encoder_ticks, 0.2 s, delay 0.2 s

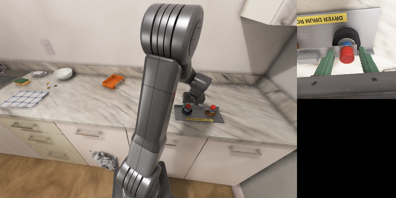R joints 39 27 96 12 42 -35, 410 -329 77, 29 -6 -95, 21 98 0, 48. Torso joints 466. Base. Camera -86 -12 601, 75 -10 -66, -13 -99 0
2494,2354,3137,2180,2530,1654,48,466,0,0,2048

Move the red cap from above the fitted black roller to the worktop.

2491,2355,3138,2174,2531,1660,0,465,0,0,2048
